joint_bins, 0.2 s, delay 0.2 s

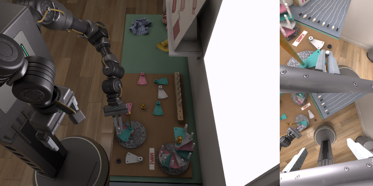R joints 154 14 -125 127 -40 41 -158, 369 -118 575, 0 0 -100, 0 -100 0, 110. L joints 15 42 -54 111 -27 -22 39, 409 103 144, 36 -69 -62, -89 -46 0, 8. Torso joints 921. Base. Camera 651 -323 1140, -17 54 -82, 96 29 -1

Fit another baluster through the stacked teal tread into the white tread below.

128 128 128 128 128 128 128 255 127 127 128 125 130 130 125 1 128 128 128 128
